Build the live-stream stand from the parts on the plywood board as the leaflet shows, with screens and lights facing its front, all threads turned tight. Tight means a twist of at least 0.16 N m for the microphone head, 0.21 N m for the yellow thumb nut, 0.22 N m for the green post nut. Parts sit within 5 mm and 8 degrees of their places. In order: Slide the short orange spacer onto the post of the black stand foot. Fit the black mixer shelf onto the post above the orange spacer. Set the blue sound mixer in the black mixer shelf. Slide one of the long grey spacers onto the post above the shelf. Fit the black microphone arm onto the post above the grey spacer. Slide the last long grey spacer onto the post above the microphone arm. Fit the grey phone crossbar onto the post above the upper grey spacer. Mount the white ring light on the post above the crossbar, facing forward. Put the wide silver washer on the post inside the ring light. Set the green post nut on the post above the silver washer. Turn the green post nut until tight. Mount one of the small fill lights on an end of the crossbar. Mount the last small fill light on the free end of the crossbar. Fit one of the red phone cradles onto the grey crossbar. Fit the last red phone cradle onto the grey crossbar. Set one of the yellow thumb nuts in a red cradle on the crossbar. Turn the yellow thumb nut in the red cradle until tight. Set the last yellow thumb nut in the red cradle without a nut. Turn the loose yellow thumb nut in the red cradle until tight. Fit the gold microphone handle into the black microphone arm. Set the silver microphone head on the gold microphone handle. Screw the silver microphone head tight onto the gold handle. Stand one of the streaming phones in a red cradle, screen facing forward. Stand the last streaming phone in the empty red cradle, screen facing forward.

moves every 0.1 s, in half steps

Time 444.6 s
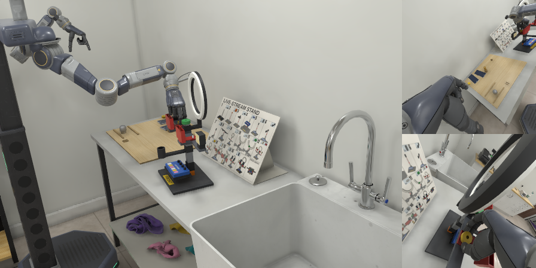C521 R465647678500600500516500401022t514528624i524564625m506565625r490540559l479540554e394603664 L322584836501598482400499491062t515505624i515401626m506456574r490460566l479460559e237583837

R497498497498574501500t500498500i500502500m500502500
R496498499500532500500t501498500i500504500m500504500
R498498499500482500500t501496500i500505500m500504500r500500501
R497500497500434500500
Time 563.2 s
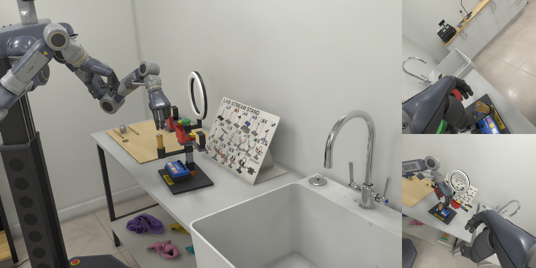C521 R410584577493598516590500543035t515522624i523571626m507572626r490541566l479539560e335581534 L444639648500600500467500594035t515479624i524429625m506428625r490460566l478461560e385629712

Le523480547
Le526476549
Le526474549
Le525470547
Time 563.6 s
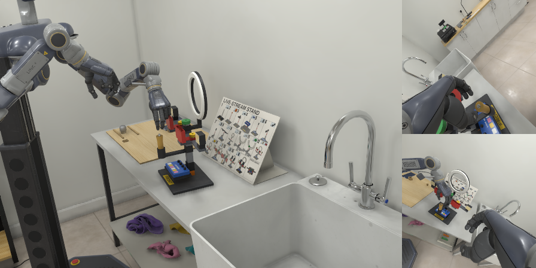C521 R410584577493598516590500543035t515522624i523571626m507572626r490541566l479539560e335581534 L444639648500600500467500594035t515479624i524429625m506428625r490460566l478461560e390624723

Le527464546
Le528458548
Le529454546
Le528448542
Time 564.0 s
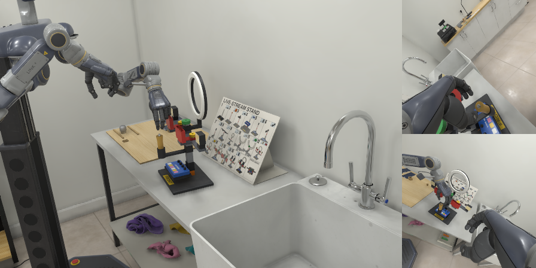C521 R411584577493598516590500543035t515522624i523571626m507572626r490541566l479539560e335581534 L444639648500600500467500594035t515479624i524429625m506428625r490460566l478461560e396615733

Le528444540
Le529438536
Le527434532
Le526432528
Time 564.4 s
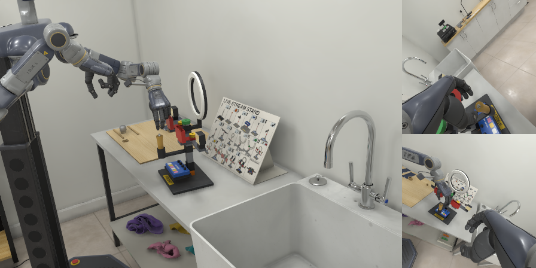C521 R411584577493598516590500543035t515522624i523571626m507572626r490541566l479539560e335581534 L444639648500600500467500594035t515479624i524429625m506428625r490460566l478461560e403601741

Le517452516
hold
hold
hold
hold
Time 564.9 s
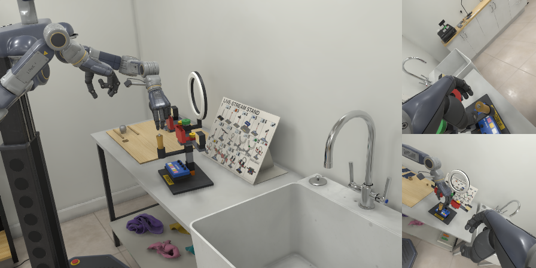C521 R410584577493598516590500543035t515522624i523571626m507572626r490541566l479539560e335581534 L444639648500600500467500594035t515479624i524429625m506428625r490460566l478461560e405595744

B499502503
B495507512
B489515526
B483524540
